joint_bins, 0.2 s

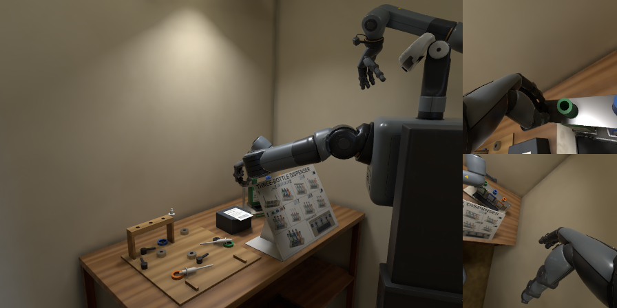R joints 143 31 -81 63 -69 104 -149, 386 116 641, -7 -39 -92, 89 39 -23, 96, tips 17 -13 122, 29 106 123, 6 107 125, -18 107 121. L joints -3 71 -4 93 34 -76 79, 486 649 168, -1 1 -100, -35 -94 0, 21, tips 17 -28 123, 25 -65 124, 6 -65 124, -13 -40 61. Torso joints 742. Base. Camera -967 267 653, 93 29 -23, 29 -96 -1

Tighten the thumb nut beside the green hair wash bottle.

128 128 128 128 128 128 128 255 128 128 128 128 128 128 128 128 128 128 128 128 100 138 148 131 161 181 52 15 128 126 127 128 129 128 128 129 128 128 128 127 128 128 128 128
